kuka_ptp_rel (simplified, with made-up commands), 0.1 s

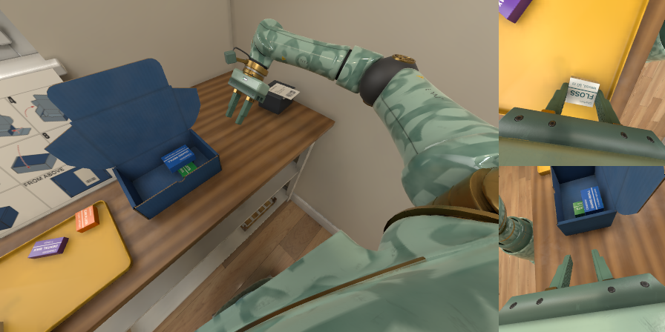R joints 97 46 -80 76 151 -100 -44, 579 -208 925, -13 59 -80, 97 23 1, 37. L joints 84 99 -86 127 113 -85 -23, 348 419 819, 1 -12 -99, -97 -25 2, 49. Torso joints 217. Base. Camera 185 -36 1242, 52 -30 -80, -49 -87 0

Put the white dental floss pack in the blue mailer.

L: PTP_REL {A1 0.44, A2 0.42, A3 1.30, A4 0.41, A5 1.69, A6 -1.78, A7 0.63}
L: GRIP(42.7)
